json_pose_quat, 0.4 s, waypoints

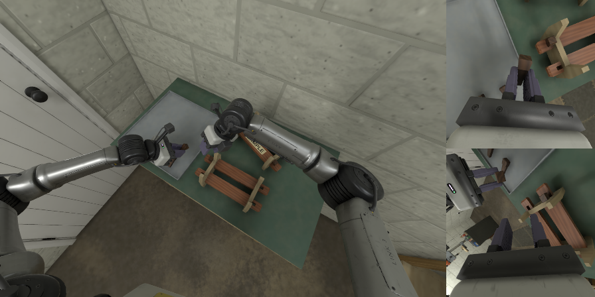R 451 124 189, -24 44 -87, 58 -65 -49, 36. L 441 250 114, 46 -49 -73, -74 -67 -2, 15. Base. Head 15 64. Camera 220 16 701, 42 11 -90, 25 -97 0
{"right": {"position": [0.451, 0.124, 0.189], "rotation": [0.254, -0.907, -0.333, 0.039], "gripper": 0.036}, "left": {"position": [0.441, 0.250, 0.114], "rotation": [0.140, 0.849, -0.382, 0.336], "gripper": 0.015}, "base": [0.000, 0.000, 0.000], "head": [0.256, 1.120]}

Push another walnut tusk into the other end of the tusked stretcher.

{"right": {"position": [0.448, 0.120, 0.198], "rotation": [0.307, -0.910, -0.274, 0.039]}, "left": {"position": [0.434, 0.185, 0.135], "rotation": [0.181, 0.772, -0.442, 0.419], "gripper": 0.000}, "head": [0.254, 1.120]}
